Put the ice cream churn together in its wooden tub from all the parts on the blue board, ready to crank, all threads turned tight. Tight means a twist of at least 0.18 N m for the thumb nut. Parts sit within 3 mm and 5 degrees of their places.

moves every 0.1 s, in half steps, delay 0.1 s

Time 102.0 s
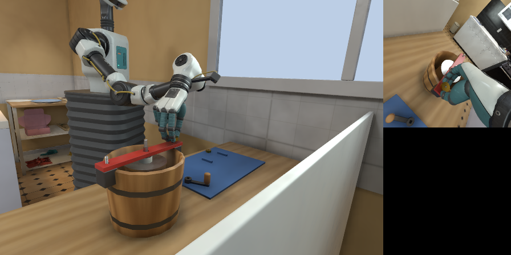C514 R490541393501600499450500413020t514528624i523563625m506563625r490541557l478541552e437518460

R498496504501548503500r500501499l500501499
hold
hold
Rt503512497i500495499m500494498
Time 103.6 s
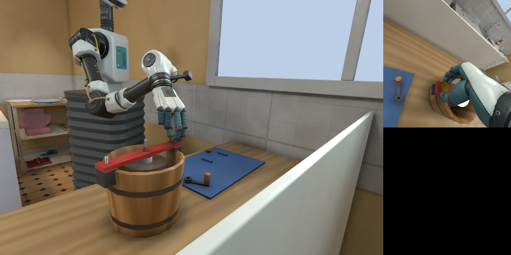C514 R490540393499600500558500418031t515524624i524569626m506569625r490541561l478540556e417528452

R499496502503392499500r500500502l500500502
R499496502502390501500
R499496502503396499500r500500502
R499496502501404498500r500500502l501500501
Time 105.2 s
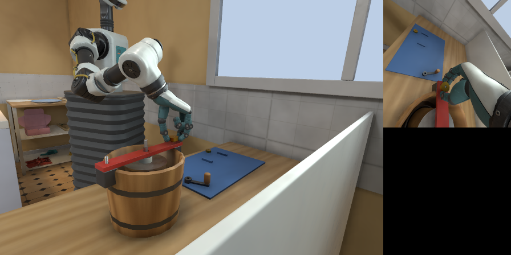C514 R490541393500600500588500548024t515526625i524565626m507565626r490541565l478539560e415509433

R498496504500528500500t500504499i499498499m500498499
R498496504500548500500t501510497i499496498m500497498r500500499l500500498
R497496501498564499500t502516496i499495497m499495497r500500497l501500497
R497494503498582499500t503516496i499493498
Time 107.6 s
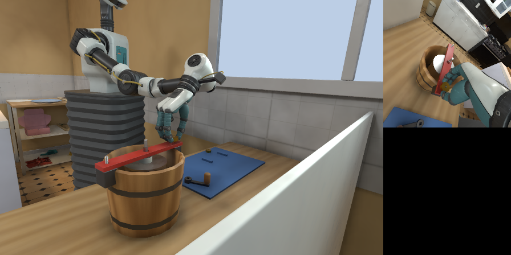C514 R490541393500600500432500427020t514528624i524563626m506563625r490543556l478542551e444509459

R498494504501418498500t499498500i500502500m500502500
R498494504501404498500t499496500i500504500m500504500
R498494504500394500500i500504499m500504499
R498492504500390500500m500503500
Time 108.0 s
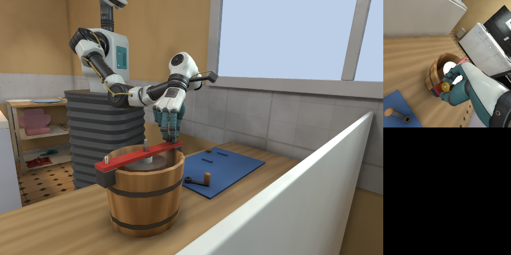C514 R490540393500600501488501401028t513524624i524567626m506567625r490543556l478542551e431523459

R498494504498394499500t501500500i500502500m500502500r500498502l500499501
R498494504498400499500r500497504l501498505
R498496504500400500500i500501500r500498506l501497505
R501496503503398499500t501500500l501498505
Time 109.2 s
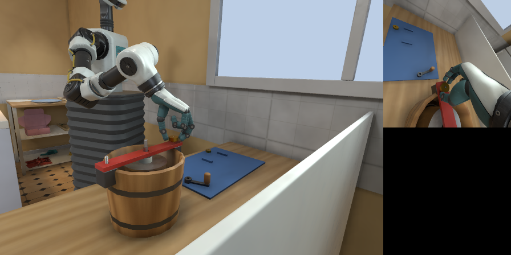C514 R490540393500600500595500530030t515524624i524570626m506569625r490540566l478539559e409514433

R497496501500464500500
hold
R498496505500498500500
hold
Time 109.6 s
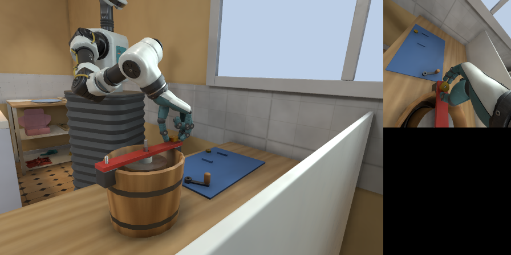C514 R490541393500600500587500550030t515524624i524570626m506569625r490540566l478539559e416509433

hold
R499496502500504500500t500505500i500495500m500495500
R499496502500508500500
R497496503500518500500t500505500i500494500m500495500
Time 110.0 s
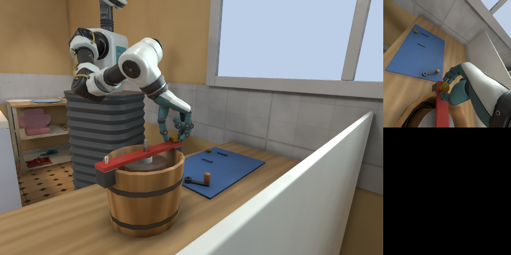C514 R490541393500600500588500548024t515526625i524566626m506565625r490540566l478539559e415509433

R498496505500528500500t500499500i500494500m500495500
R498496504500548500500i500499500m500495500
R497496503498566499500t501507499i499498499m500498499
R497496503498582499500t502514497i499497498m500497498r500500497l501500498
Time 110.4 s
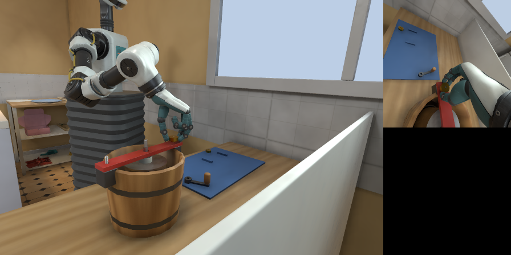C514 R491541393500600501597500524023t514525625i524563626m506563626r490540566l478539559e410513433

R497496503500592500500t502518496i499493498m500495497
R498496504500604500500t502515496i499492498m500493497r500500497l501500497
R501496503500612500500i499491498m500492497r500500497
R501496503500612500500r500500497l501500498
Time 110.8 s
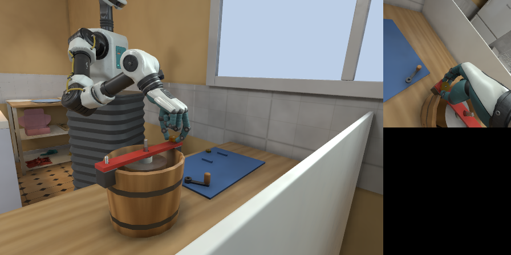C514 R490541393500600500592500460020t514529624i524564626m506564625r490540563l479539557e404522438

R501496503499608502500r500500497l500500498
R498496504499604502500
R498496504499602502500r500501497l500500498
R498496504499606502500
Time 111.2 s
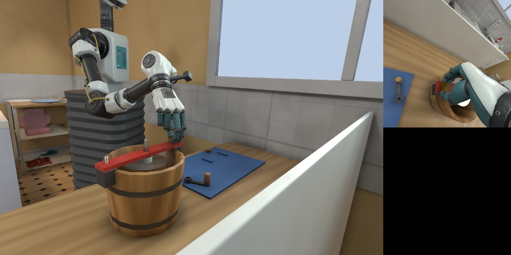C514 R490541393501600500540500408020t514528624i524563626m507564625r490540560l479539554e417528452

R498496504499610502500t503515496r500501498l500501498
R498496504501610503500
R498496504501608503500
R498496504499596502500r499501499l500501499
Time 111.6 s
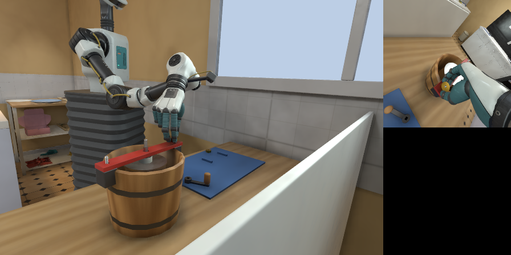C514 R490541393501600501466501406020t515528625i524563626m507564625r490541557l479540552e434521460

R498496504499578502500
R497496503500548500500
Rr500502499l500501499
R497496503500504500500
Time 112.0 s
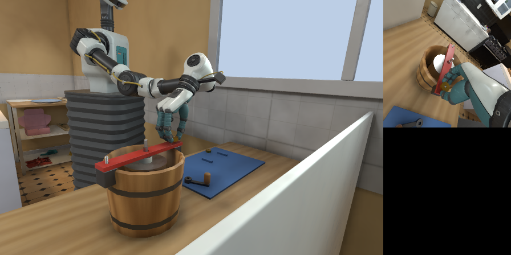C514 R490541393500600500428500431020t515528625i524563626m507564625r490542557l478541551e445508459

hold
hold
hold
R498496504500474500500t501508498i499496499m500496499
R498496504500444500500t500499500i500499500m500499500
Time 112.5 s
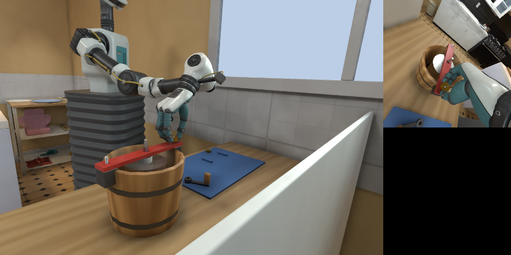C514 R490541393500600500427500431020t515528625i524563626m506563625r490543556l478542551e445507459

R498494504501418498500t500498500i500502500m500502500
R498494504501404498500t499496500i500504500m500504500
R498494504498394499500t499495500i500506500m500506500r500499502l500499501
R499494502498392499500t499497500m500505500r500500504l501497503
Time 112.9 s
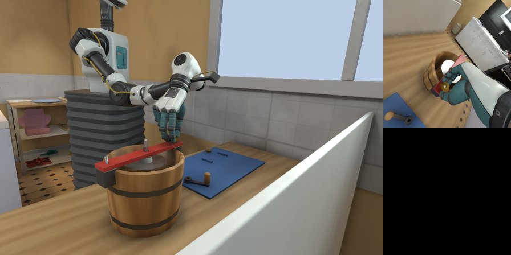C514 R490540393500600501479501402027t516525625i524567626m507567626r490543556l478542551e431524459

R501494503500394500500t499500500i499502500m500502500r500499505l500499504
R501494503500396500500t500501500r500497505l501499503
R498496504500400500500r500497504l501499506
R499496502501398498500r500498503
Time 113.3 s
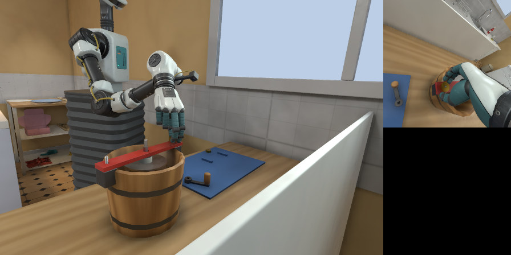C514 R490540393499600500543500409032t515523625i524570626m507570626r490541561l478540554e419528453

R499496502501394498500r500500502
R499496502501392498500r500500502
R499496502503392499500
R499494502503400499500r500501501
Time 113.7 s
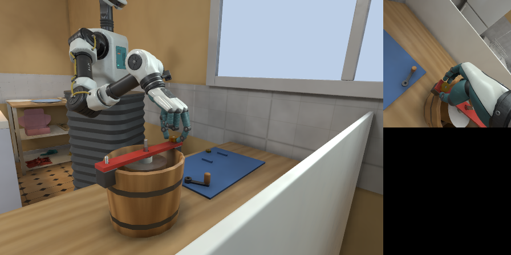C514 R490540393499600499592500461031t515524625i524570626m507570626r490540565l479539559e405524440

R499496502503410499500
R499498502501420498500
R498498499501430498500
R497498501500444500500
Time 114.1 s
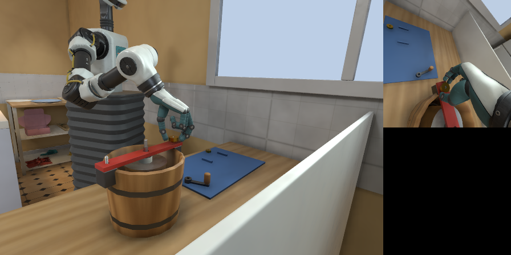C514 R490541393500600500595500531031t515524625i524570626m507570626r490540566l479539559e411512433

R497498503500466500500
R498496504500486500500
hold
hold
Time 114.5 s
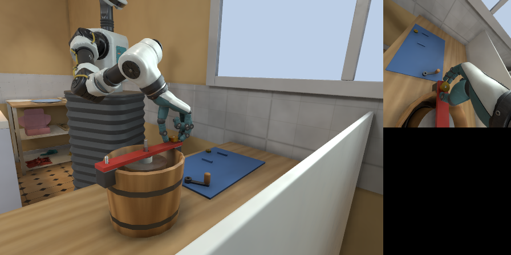C514 R490541393500600500587500550031t515524625i524570626m507570626r490540566l479539559e416509433

hold
R498496504500504500500t500506500i500493500m500494500
R498496504500508500500
R498496504500518500500t500506500i500492500m500494500
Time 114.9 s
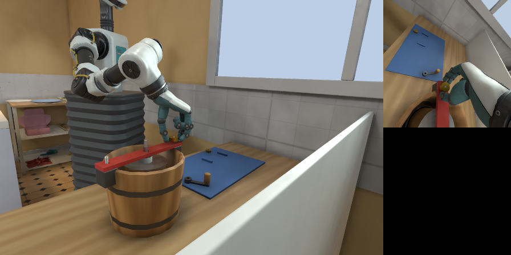C514 R490541393500600500588500548024t515527625i524565626m507565626r490540566l479539559e415510433

R498496504500528500500t500501499i500492499m500494499
R498496504498546499500t501506499i500496499m500498499
R497496501498564499500t502512497i499495498m499496498r500500498l500501498
R497496503500582500500t503518495i498494497m499494497r500500497l501500497
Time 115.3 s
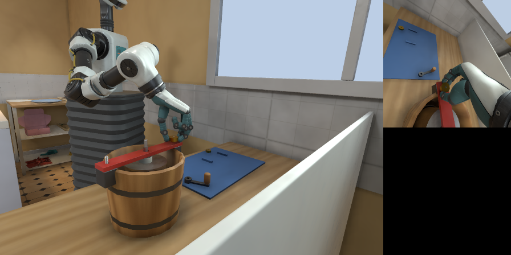C514 R490541393500600500598500519021t514527625i524563626m506564626r490541565l479539559e407515433

R497496503500594500500i498492497r500500497l501500497
R498496504500606500500r500500497l501500497
R501494503500610500500t502514496m500493497r500500497
R501494503500610500500r500500497l500500498
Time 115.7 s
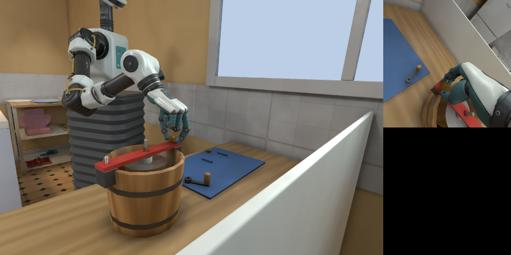C514 R490541393500600501587500451020t515529624i524564626m506564625r490540561l479539555e406525441

R499494502499608502500r500500497l500500498
R499494502499604502500
R498494504499602502500r500501498l500501498
R498494504499606502500
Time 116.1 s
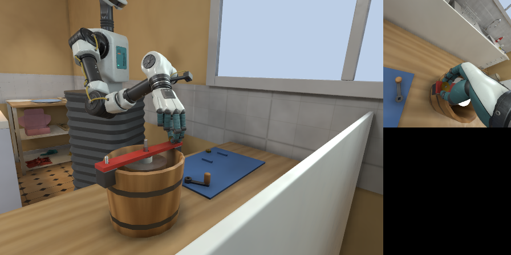C514 R490541393501600501540500408020t515528624i524563626m506564625r490540559l479539553e417528452

R498496504499610502500
R498496504499610502500r499501499l500501499
R498496504499606502500
R499496502499596502500
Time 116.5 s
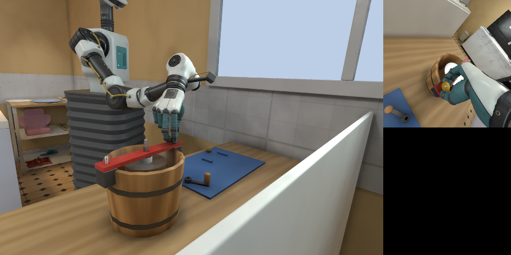C514 R490541393501600500467501406020t515529624i524563626m506564625r490541557l479541552e433522460

R497496503499578502500r500501499l500501499
R497494503500548500500
R497494503500520500500
hold
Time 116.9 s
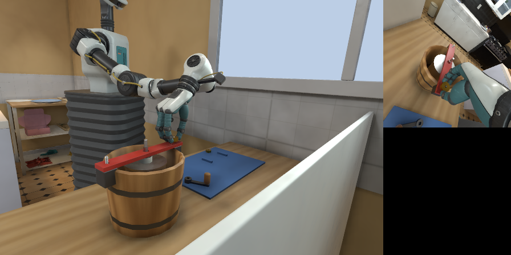C514 R490541393500600500428500431020t515528624i524563626m506563625r490542556l478542551e445508459

hold
hold
hold
R498494504500474500500t501508498i499495499m500497499
R498494504500446500500t500499500i500499500m500499500
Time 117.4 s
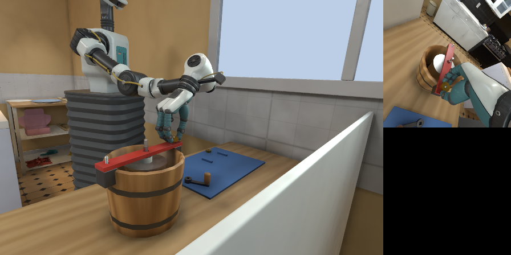C514 R490541393500600500429500430020t515528624i524563626m506563625r490542556l478542551e445507459

R497492503500418500500t500498500i500502500m500502500
R498492504500402500500t499496500i500504500m500504500
R498494504500394500500t499496500i500504500m500505500
R498494504500392500500t500498500
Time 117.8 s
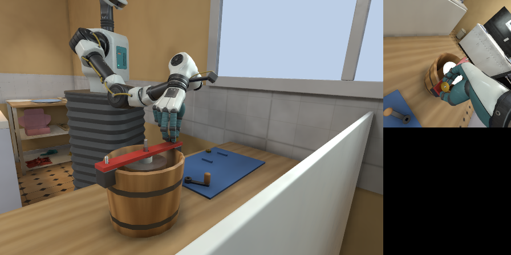C514 R490540393500600500479500402027t515525624i524567626m506566625r490542556l478542551e435520460

R499494502501394498500i500503500r500499502l500499501
R501494503501398498500r500497503l501497503
R501496503500400500500i500501500r500499506l500499504
R498496504500396500500t500501500i500500499r500499504l500499503
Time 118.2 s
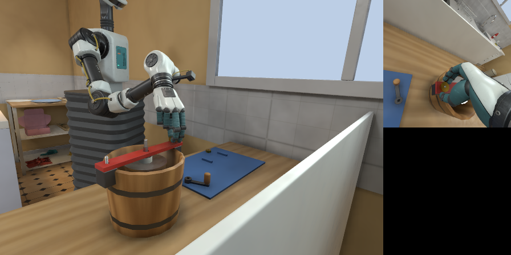C514 R490540393500600500550500413031t515523625i524570626m506569625r490540559l478540553e419528453

R498496504501394498500r500500503l501499505
R499496502503390499500r500500502
R499496502503394499500r500500502l501500504
R500496500501400498500r500500502l500500502
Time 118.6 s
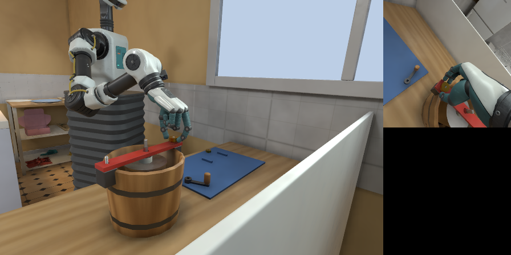C514 R490540393499600499596501471030t515524625i524570625m506569625r490540563l479539558e405524440

R499498502501412498500r500500502
R499498502503420499500r500500502
R499498502503432499500
R499498502501442498500
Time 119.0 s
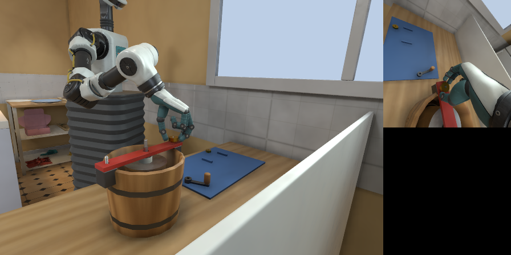C514 R490541393500600500594500535030t515524625i524570625m506569625r490540566l479539560e411512433

R497498503500464500500
hold
R497496503500498500500
hold
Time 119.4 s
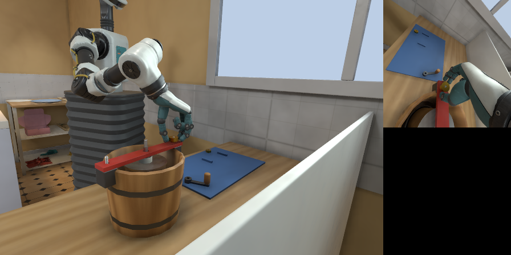C514 R490541393500600500587500550030t515524625i524570625m506569625r490540566l479539560e415509433

hold
Rt500505500i500496500m500495500
R500496504500504500500
R500496504500506500500t500505500i500496500m500495500
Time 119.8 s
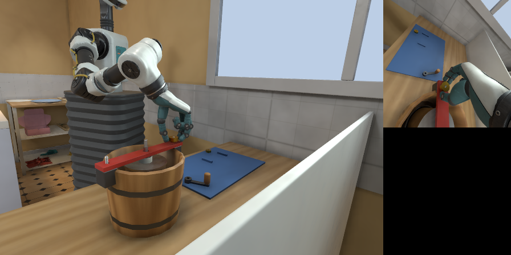C514 R490541393500600500587500549026t515526625i524568625m506567625r490540566l479539560e415509433

R498496504500508500500t500500499i500496501m500495500
R498496504500512500500i500496501m500494500
R498498504500520500500i500495500m500500499
R498496504498528499500i500492499
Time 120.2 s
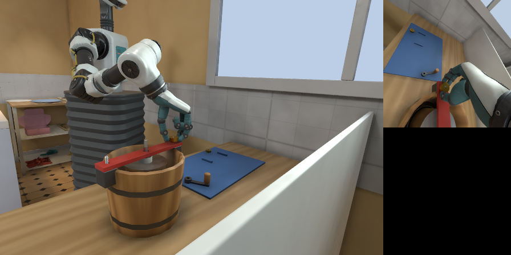C514 R491541393500600501591500541023t515525624i524563626m506563626r490540566l479539560e413511433

R497496503498536499500t501507499i499496499m500495498
R497496501500540500500t502518496i498492497m500489497r500500498l500501498
R497496501500542500500t503523494i497489496m500487496r500500497l501500497
R497496501500542500500t503523493i498488496m500487495r500500497l501501497
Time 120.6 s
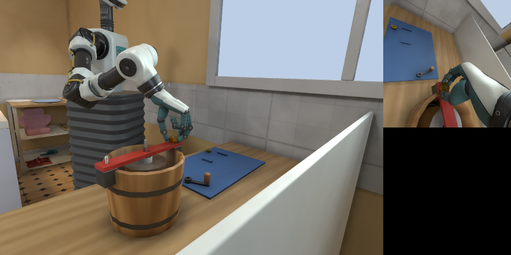C514 R491541393500600500598500519020t515527624i524562626m506562626r490540565l478539558e408515433

R497496503500542500500t503521493m499488495r500500497l501501497
R498496504500540500500t503522492i497488495m499487494r500500497
R498496504499540502500t503525491i497486494m499486493r500500497l500500498
R498496504499542502500t502520494i497488496m500488495r500500497l500500498
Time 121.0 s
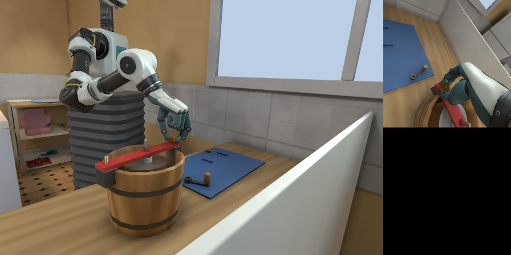C514 R490541393500600500600500490019t515528624i524562626m506562625r490540561l479540555e404519435

R497496503500542500500t502522493m500487495l500500498
R497496503500540500500t503525491i497486495m499486494r500501497l500501498
R497496503500540500500t503528489i497485494m499484492l500501498
R497496503499542502500t503529489i497484494
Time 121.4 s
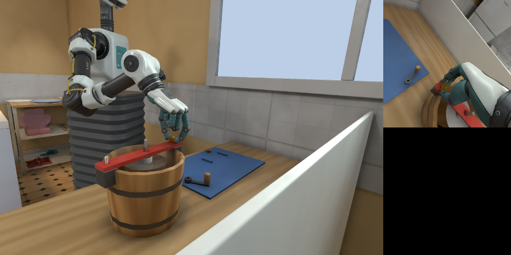C514 R490541393500600500593500462019t515528624i524562626m506562626r490541558l479541552e404523439

R497496503499542502500t503526491i498485495m500485493r500501499l500501499
R498496504499540502500t503527490i497484494
R498496504500540500500t503529489i497484494m499484492r499502499
R498496504500540500500
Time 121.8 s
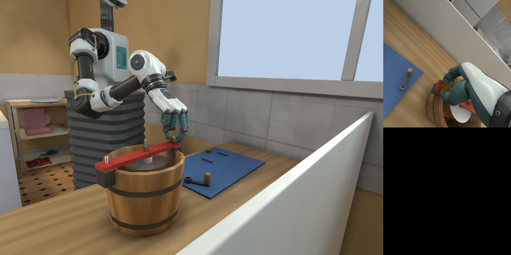C514 R490541393500600500578500437019t515528624i524562626m506562625r490542556l478542551e408526444

R498496504500540500500
R498496504499540502500t502522493i498488496m500487495
R498496504499542502500t502523492i497487495m501487494
R498496504499542502500t501522493i497488496
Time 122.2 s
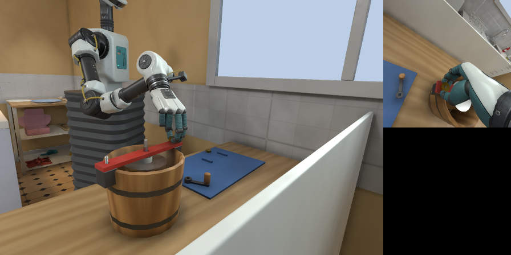C514 R490541393500600500554500416019t515528624i524562626m505562625r490543556l478542551e415528451

R498496504500540500500t502525491i497486495m500486493
R498496504500540500500t502528490i497485495m499484493
R498496505500542500500t503529489i497484494m499484492
R498496504499542502500t503526491i497486495m499485493
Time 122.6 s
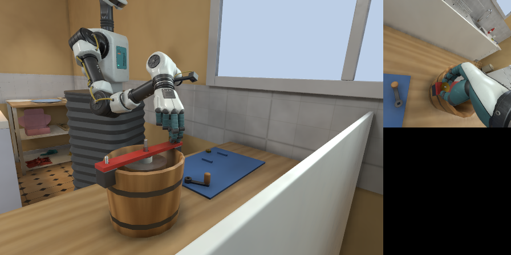C514 R490541393500600500531500405019t515528624i524562626m506562625r490543556l478542551e420528454

R498496504499540502500t503529489i497484494m499483492
R498496504500540500500
R498496504500540500500t502526491i498485495m500485493
R498496504500542500500t503529489i498484494m500484492
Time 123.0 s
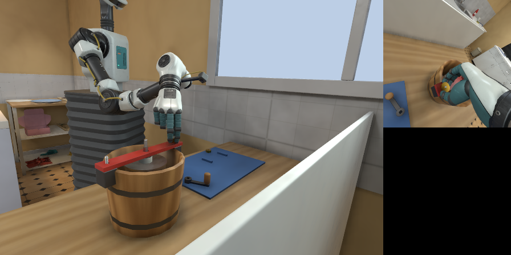C514 R490541393500600500499500400019t515528624i524562626m506562625r490543556l478542551e428525458

R498496504500542500500t502526491i498486495m499485493
R498496504500540500500t503529489i497485494m499483492
R498496504500540500500t503526491i497487495m499485493
R498496504500540500500t502522493i497489496m500487494
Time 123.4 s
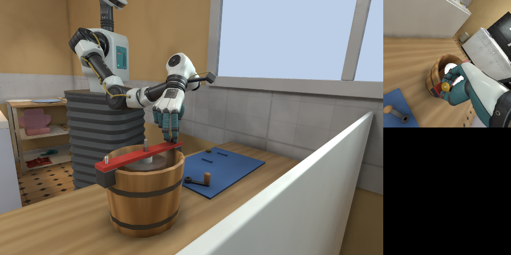C514 R490541393500600500474500404019t514528624i525561625m506562625r490543556l478542551e433522460

R498496504500540500500t503525491i496488495m499485493
R498496504500542500500t503523492i497489496m499486494
R498496504500542500500t503525491i497487495m499485493
R498496504500540500500t503523492i498488496m499486494
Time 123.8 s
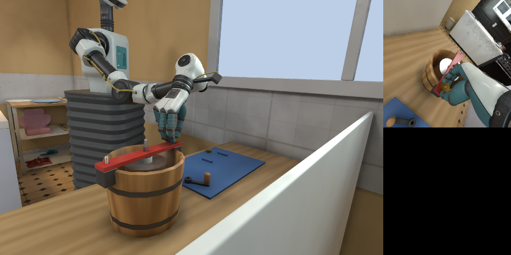C514 R490541393500600500444500417019t515528624i524561625m506562625r490543556l478542551e441514460

R498496504500540500500t502522493m499487494
R500496504500532500500
Rt502521493i498489496
R498496504500504500500t502522493
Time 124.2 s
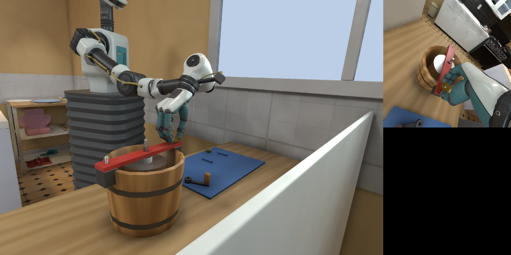C514 R490541393500600500428500431019t515528624i525561625m506562625r490543556l478542551e445508459

Rt503525492i497487496m500485493
R498496504500500500500t502523492i497488496m500486493
Rt502522493m500486494
R498496504500496500500t502518495i498491497m500489495
R498496504500474500500t501506499i499497499m500496499
R500494504500446500500t500499500i500501500m499501500
R500494504501420498500t499497500i500503500m499503500
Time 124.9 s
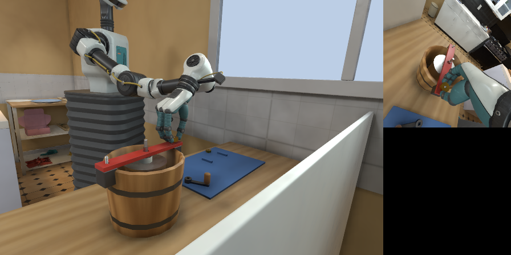C514 R490541393500600500432500427020t516527624i525562626m507562625r490543556l478542551e444509459

R498494504501404498500t499495500i500504500m500505500
R498494504500394500500t499495500i499507499m501507499r500498504l501498503
R498494504498392499500t500499500i499506499m501506499r500499504l500499503
R499494502498394499500i499503500m500502500r500498507l501498505
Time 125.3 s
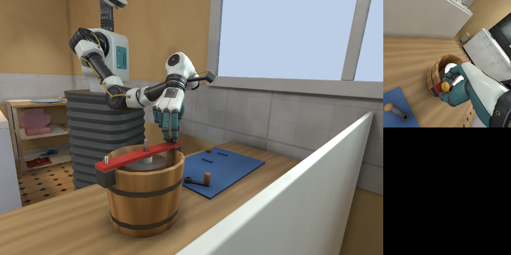C514 R490541393500600501488501401030t515523624i524568626m506568626r490542557l478541552e431523459

R499494502500398500500i500499500l500499503
R499496502500400500500t500501500r500499505
R499496502501398498500i500499500r500500502l500500502
R499496502501392498500r500500502
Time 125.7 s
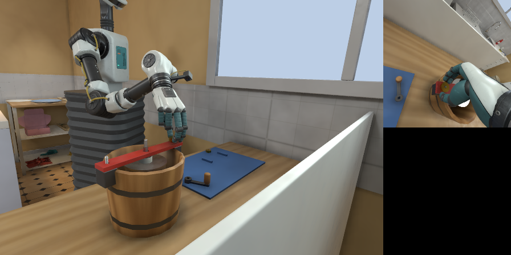C514 R490540393499600500557500418031t515524624i524570625m506570625r490540564l478540556e415528450

R497494501501390498500
R497496501503394499500l501500502
R497496501503400499500
R499498502501410498500
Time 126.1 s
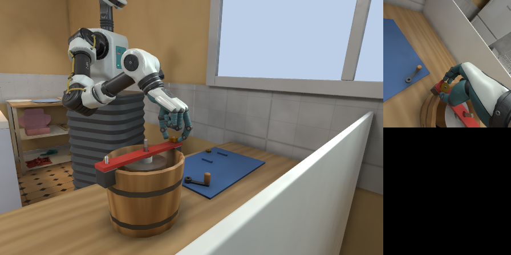C514 R490540393500600500598500479031t515524624i524570625m506570625r490540566l478539558e404521437

R499498502501420498500
R497498501500432500500
R497498501500442500500
R497498501500464500500
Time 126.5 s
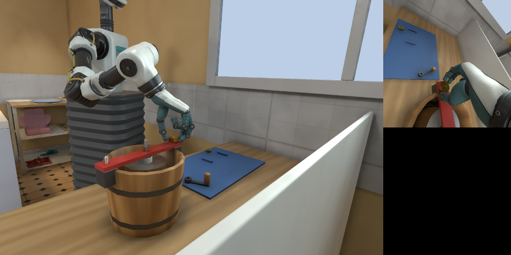C514 R490541393500600500592500540031t515524624i524570625m506570625r490540566l479539559e414511433

hold
hold
hold
R498496504t500504500i500495500m500495500
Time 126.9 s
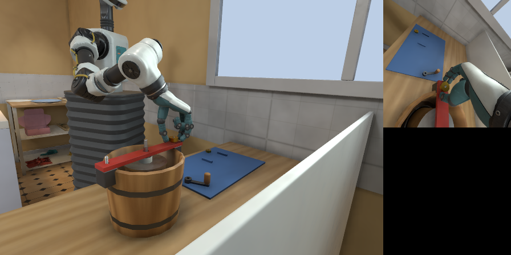C514 R490541393500600500587500550031t515524624i524570625m506570625r490540566l479539559e415509433

hold
R500496504500502500500t500504500i500495500m500494500
R498496504t500504500i500494500m500494500
R498496505500502500500t500499500i500494500m500494500
